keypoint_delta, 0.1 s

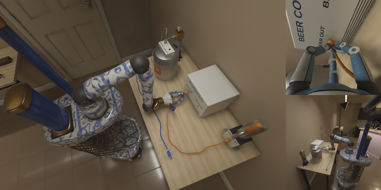R 172 864 467, 92 13 36, -21 96 19, 10, tips 0 -13 147, 11 7 146, -11 7 147. Base. Camera 1760, -10 87 48, 99 11 0

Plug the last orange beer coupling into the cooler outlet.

R500500500499506501501496499t500499499i496497500m503498500 B500500500
